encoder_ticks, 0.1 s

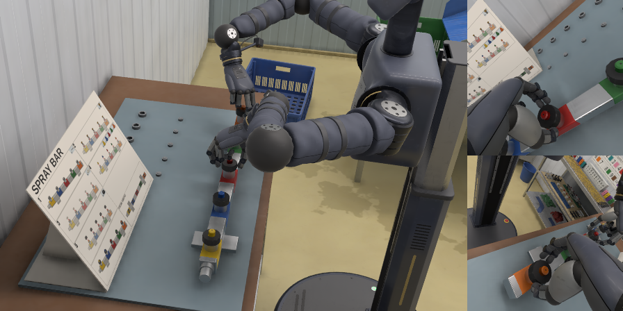R joints 97 47 -105 100 131 -72 -84, 439 -148 105, 0 0 -100, -59 81 0, 43, tips 16 17 124, 24 76 125, 7 75 125, -10 40 66, -21 39 60. L joints 103 46 -111 138 50 -79 101, 432 134 105, 0 -1 -100, -100 -2 0, 43, tips 15 -17 124, 23 -75 125, 7 -75 125, -10 -40 66, -21 -39 59. Torso joints 689. Camera 244 1467 1063, 11 -81 -57, -98 -17 5
3155,2579,854,3181,3538,1225,1098,43,16,17,124,24,76,125,7,75,125,-10,40,66,-21,39,60,3224,2568,784,3615,2617,1148,3192,43,15,-17,124,23,-75,125,7,-75,125,-10,-40,66,-21,-39,59,689

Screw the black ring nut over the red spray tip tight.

3139,2536,873,3141,3540,1139,996,41,15,19,124,24,76,125,7,75,125,-10,40,66,-21,39,60,3209,2512,806,3599,2652,1039,3325,43,15,-18,124,23,-75,125,7,-75,125,-10,-40,66,-21,-39,59,689
